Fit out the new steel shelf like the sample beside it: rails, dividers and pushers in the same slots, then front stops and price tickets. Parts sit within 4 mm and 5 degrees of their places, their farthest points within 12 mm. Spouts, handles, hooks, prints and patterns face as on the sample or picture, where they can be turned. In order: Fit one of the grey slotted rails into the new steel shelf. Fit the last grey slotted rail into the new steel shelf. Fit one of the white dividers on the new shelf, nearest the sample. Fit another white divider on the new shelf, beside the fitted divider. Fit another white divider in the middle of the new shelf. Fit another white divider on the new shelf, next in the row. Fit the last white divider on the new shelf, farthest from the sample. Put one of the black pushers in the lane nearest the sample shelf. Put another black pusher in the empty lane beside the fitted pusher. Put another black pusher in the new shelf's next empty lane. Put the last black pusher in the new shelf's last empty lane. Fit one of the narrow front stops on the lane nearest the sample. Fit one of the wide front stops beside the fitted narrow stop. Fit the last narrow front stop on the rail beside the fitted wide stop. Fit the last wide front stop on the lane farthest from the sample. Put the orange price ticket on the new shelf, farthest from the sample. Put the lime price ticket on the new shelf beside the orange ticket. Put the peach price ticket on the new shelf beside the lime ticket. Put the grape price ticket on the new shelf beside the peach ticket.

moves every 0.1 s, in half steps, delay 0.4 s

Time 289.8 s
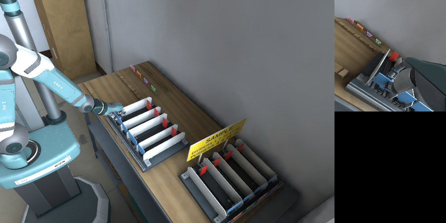C545 R447715440507599514585486551000t515541624i524552625m508553624e382593387

R500502500t500499500i500499500m500499500
R500502500t500498500i500502500m500502500
R500494500t500496500i500505500m501504499
R501464498t500494500i501510500m500507500
R506434502500500500500t501493500i500509499m499506500
R531434522t501496501i500505500
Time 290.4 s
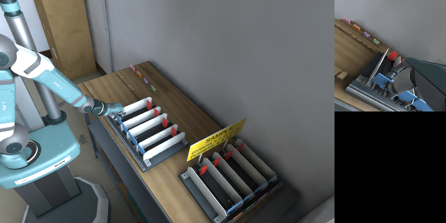C545 R447715440506598516586486549000t515540624i524552626m508554625e382593387

R560454546t500499500i499501500
R585480564
R591496569m499500501
R593502570
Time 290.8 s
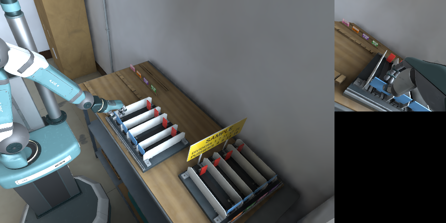C545 R447708441506599516586487548012t515533624i525560625m508560625e377592382

R594502571
R594502571
R593504570
R593510570502498494500
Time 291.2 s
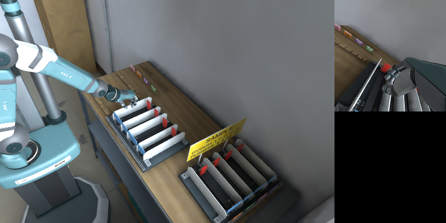C545 R465702454506599515586487549014t515532624i524562625m507562625e388596391

R593516570505498491500
R591524569504496485500
R587534568505492481500
R584544565506490477500
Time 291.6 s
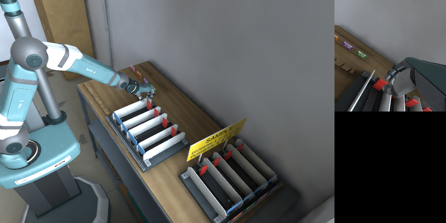C545 R485702468506599515586487549014t515532624i524561625m506562626e403605402

R579550561506490474500
R570546554506492474500
R557538544505492478500
R533524526504496485500
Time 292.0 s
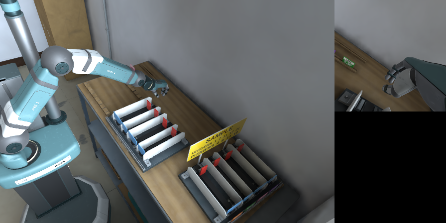C545 R504708483515597518583478552014t515532624i524561625m506562626e416619412

R511510509
hold
hold
B499500501
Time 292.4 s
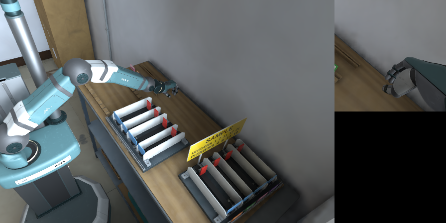C545 R517716492527594521576466555014t515532624i524561625m506562626e422631417

R500500500 B492500507
B478500518
B462499531
R495500506 B449498541
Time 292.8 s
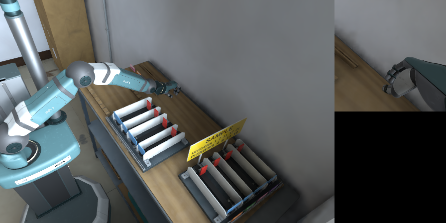C545 R518717494530593523574463555014t515532624i524561625m506562626e423633418

B443498547
B441498547
B445498544
B454498538
